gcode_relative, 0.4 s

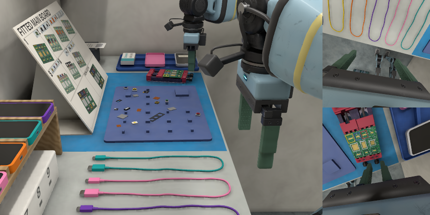R 423 -457 47, -1 0 -100, -22 -98 1, 24. L 404 226 142, 0 0 -100, 0 -100 0, 110. Base. Camera 572 722 426, -3 -91 -41, -100 4 0

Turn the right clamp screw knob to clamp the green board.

T1 G91 G1 X0.6 Y4.5 Z-6.6 A-13.9 B3.0 C0.2 S22.4
